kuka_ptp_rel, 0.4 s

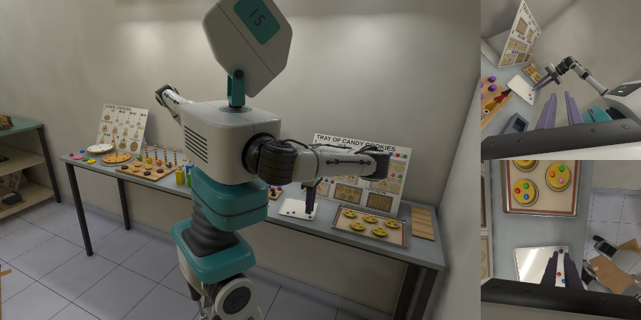R joints 82 14 -101 92 81 -78 -36, 421 -11 42, 0 0 -100, -90 -44 0, 15. L joints 26 104 -87 116 21 68 -94, 267 263 200, 37 -93 -1, -43 -18 89, 21. Torso joints 390. Base. Camera -369 -756 688, 48 79 -38, 86 -51 1

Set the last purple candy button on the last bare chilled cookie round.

R: PTP_REL {A1 -1.69, A2 -0.39, A3 -0.92, A4 -1.21, A5 -1.52, A6 1.34, A7 -0.29}
